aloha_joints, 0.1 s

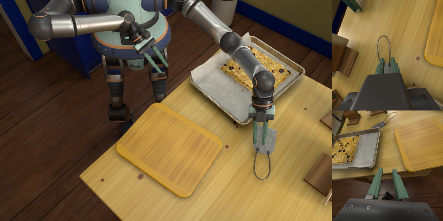R joints 108 8 -96 124 -121 60 100, 327 139 146, 41 57 -72, 59 -76 -27, 27. L joints 66 42 -32 54 48 -79 -27, 652 471 93, 51 6 -86, -31 -92 -25, 18. Torso joints 352. Camera 1065 110 943, -55 3 -83, 6 100 0
[1.160, 0.731, -0.562, 0.942, 0.839, -1.372, -0.468, 0.23, 1.888, 0.137, -1.677, 2.170, -2.108, 1.045, 1.738, 0.34, 0.352]

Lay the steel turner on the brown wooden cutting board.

[1.172, 0.688, -0.586, 0.885, 0.816, -1.304, -0.539, 0.23, 1.888, 0.138, -1.677, 2.169, -2.107, 1.044, 1.737, 0.34, 0.352]
